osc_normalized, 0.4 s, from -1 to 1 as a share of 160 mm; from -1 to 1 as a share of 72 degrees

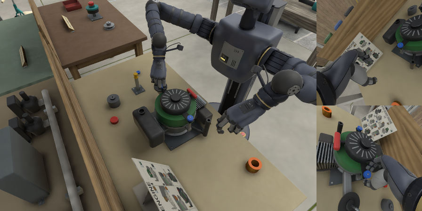R 499 -114 957, 0 0 -100, 66 75 0, 32, tips 15 23 124, 24 71 125, 6 70 125, -10 40 66, -22 39 59. L 520 300 1072, 0 0 -100, -91 42 0, 58, tips 15 -10 125, 24 -83 126, 6 -83 125, -10 -40 66, -22 -39 60. Base. Camera 932 450 1639, -37 -53 -76, -78 62 -4

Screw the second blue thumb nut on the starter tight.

[0.005, -0.010, -0.005, -0.004, 0.002, 0.545, 0.32, 0.000, 0.000, 0.000, 0.000, 0.000, 0.000, 0.000, 0.000, 0.000, 0.000, 0.000, 0.000, 0.000, 0.000, 0.000, 0.000, 0.000, 0.000, 0.000, 0.000, 0.000, -0.20, 0.000, 0.000, 0.000, 0.000, 0.000, 0.000, 0.000, 0.000, 0.000, 0.000, 0.000, 0.000, 0.000, 0.000, 0.000, 0.000, 0.000, 0.000]
